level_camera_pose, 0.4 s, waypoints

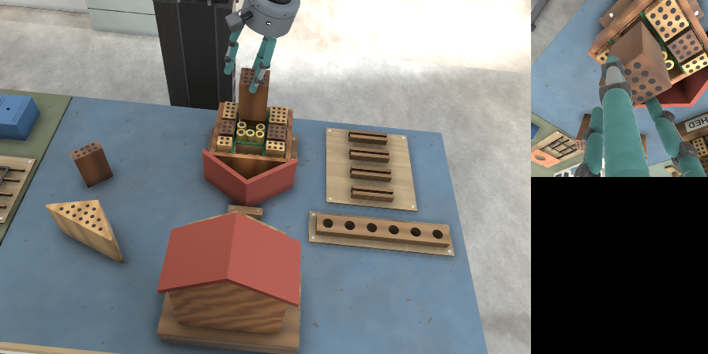R -4 630 722, -24 97 1, 97 24 -8, 64. Base. Camera 1666, 5 81 58, 100 -6 0
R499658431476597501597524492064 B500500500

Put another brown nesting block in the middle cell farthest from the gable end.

R499671431476597501597524493054
